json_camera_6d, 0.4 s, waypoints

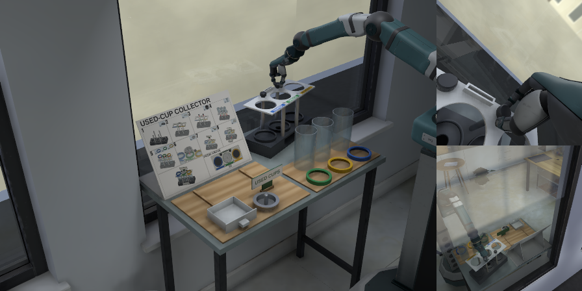R 251 -263 2150, 3 87 50, -63 -37 68, 12, tips 15 27 124, 15 63 125, 7 45 62. Base. Camera 1077, -3 -87 -50
{"arm": {"position": [0.251, -0.263, 2.150], "rotation": [-0.772, 0.333, -0.540, -0.634, -0.367, 0.680], "gripper": 0.012, "thumb": [0.015, 0.027, 0.124], "index": [0.015, 0.063, 0.125], "middle": [0.007, 0.045, 0.062]}, "base": [0.000, 0.000, 0.000]}

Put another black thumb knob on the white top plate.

{"arm": {"position": [0.251, -0.264, 2.150], "rotation": [-0.772, 0.333, -0.541, -0.635, -0.367, 0.680], "gripper": 0.014, "thumb": [0.002, 0.026, 0.124], "index": [0.028, 0.063, 0.125], "middle": [0.007, 0.045, 0.065]}, "base": [0.000, 0.000, 0.001]}
